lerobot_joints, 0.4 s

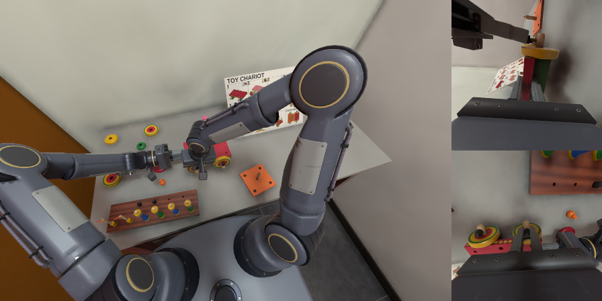R joints -23 30 11 118 -35 36 61, 381 -9 88, 16 15 -98, 0 99 16, 13. L joints 20 56 14 99 59 60 -59, 467 17 75, 0 -99 -15, 0 15 -99, 17. Torso joints 487. Base. Camera 42 -20 670, 54 -17 -82, -29 -96 0
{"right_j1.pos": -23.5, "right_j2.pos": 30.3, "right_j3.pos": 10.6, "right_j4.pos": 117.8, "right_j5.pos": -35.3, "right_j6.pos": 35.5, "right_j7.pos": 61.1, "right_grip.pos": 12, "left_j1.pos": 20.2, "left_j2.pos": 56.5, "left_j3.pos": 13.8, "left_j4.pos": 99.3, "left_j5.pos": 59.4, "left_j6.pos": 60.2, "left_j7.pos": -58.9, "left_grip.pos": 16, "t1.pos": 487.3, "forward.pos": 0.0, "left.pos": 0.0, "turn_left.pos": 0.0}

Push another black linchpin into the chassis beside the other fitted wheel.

{"right_j1.pos": -24.1, "right_j2.pos": 32.1, "right_j3.pos": 9.3, "right_j4.pos": 118.3, "right_j5.pos": -36.7, "right_j6.pos": 33.3, "right_j7.pos": 62.4, "right_grip.pos": 0, "left_j1.pos": 20.3, "left_j2.pos": 56.4, "left_j3.pos": 13.8, "left_j4.pos": 99.4, "left_j5.pos": 59.6, "left_j6.pos": 60.5, "left_j7.pos": -58.4, "left_grip.pos": 0, "t1.pos": 487.2, "forward.pos": 0.1, "left.pos": -0.1, "turn_left.pos": 0.0}
